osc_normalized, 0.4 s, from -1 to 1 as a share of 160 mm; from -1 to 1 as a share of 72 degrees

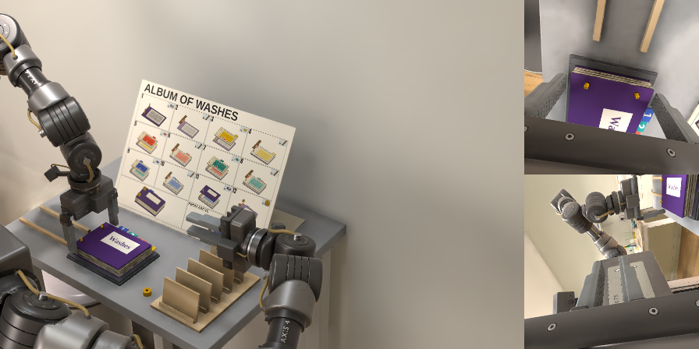R 443 -202 212, -28 96 0, 0 0 -100, 20. L 410 115 42, 0 0 -100, 99 15 0, 110. Camera -325 -1206 1136, 57 61 -54, 72 -69 -2

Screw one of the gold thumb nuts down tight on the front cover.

[0.000, 0.000, 0.000, 0.000, 0.000, 0.000, 0.64, -0.002, 0.005, 0.030, 0.000, 0.000, 0.000, -1.00]
